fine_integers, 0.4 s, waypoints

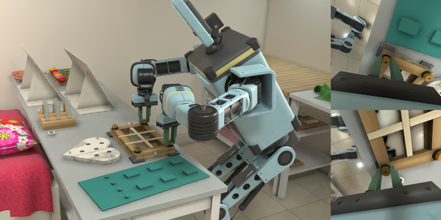R 425 -80 54, 1 0 -100, 98 20 1, 24. L 360 169 52, 0 0 -100, 90 43 0, 23. Base. Camera 708 1622 727, -21 -92 -34, -98 21 3
42500,-7998,5403,19829,24229,60,2426,35952,16884,5245,16702,26598,-14,2313,0,0,0

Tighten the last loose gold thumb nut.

42486,-8081,5542,10391,29480,95,3920,35970,16871,5402,6779,30657,-13,3881,1,8,0
